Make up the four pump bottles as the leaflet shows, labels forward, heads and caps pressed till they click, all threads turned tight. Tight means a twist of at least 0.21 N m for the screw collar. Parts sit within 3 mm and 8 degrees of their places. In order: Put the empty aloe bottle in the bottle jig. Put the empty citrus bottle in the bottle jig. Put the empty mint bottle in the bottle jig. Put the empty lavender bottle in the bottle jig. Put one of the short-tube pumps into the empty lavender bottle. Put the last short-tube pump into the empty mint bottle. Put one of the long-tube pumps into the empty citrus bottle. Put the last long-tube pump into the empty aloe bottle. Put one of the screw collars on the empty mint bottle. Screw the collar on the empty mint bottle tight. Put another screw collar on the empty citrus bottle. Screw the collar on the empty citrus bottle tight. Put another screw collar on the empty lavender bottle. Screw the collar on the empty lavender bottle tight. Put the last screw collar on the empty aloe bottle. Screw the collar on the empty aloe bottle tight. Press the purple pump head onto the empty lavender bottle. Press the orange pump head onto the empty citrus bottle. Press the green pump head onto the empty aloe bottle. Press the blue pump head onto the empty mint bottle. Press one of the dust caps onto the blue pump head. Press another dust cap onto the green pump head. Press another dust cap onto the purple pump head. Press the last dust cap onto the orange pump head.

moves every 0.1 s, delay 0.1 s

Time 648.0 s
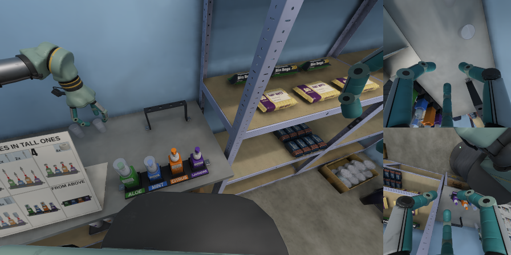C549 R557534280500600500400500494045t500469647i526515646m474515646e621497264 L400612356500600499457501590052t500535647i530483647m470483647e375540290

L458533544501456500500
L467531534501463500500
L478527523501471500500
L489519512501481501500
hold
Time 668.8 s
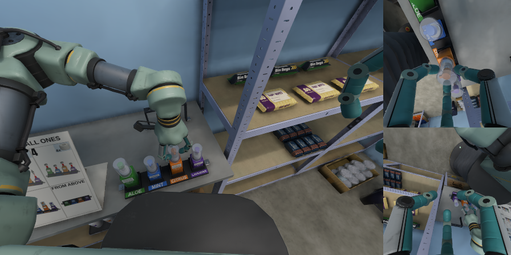C549 R557534280500600500400500494045t500469647i526515646m474515646e621497264 L484609318498600502452498588033t500524645i522487645m480488645e417535320

L498505499t500476488i471518481m529516482
L498503499t500489496i486509494m514508494
L499500499t500501500i500500501m500500501
L499499499t500502500i501499500m499499500
L499499499t500503500i502499500m498499500
L499497499t500503500i502499500m497498500
L499495499t500510500i508496500m490494500
L499486498t500510501i510495501m489494501
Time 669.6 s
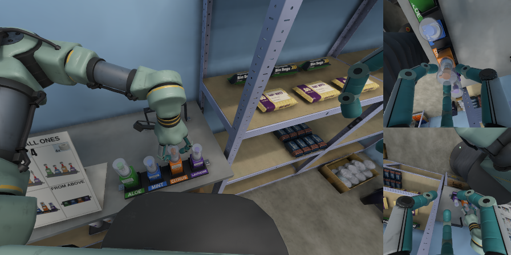C549 R557534280500600500400500494045t500469647i526515646m474515646e621497264 L484609317498600501452498588040t500528646i524485646m477487646e417535320

L499476498i508496501
L498464503
L496456509500500499500t500502500
L494450514499500499500
L494448516
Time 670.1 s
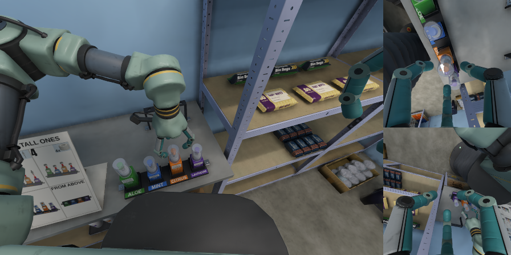C549 R557534280500600500400500494045t500469647i526515646m474515646e621497264 L484600318498600501452498588061t500538647i533480647m467481647e415529318

L494452515499500499500
L495461512
L496474508
L498485503
L499493501
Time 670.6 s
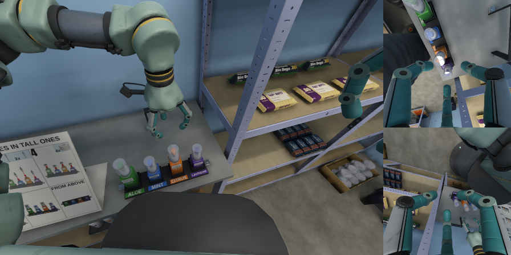C549 R557534280500600500400500494045t500469647i526515646m474515646e621497264 L482583324500600500452500588062t500539647i533480647m466481647e413519313

hold
hold
hold
hold
hold
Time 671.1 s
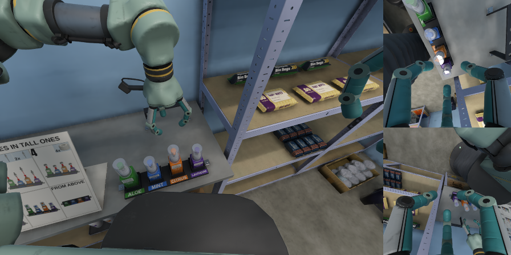C549 R557534280500600500400500494045t500469647i526515646m474515646e621497264 L482582325500600500452500588062t500539647i533480647m466481647e413518313

hold
hold
hold
hold
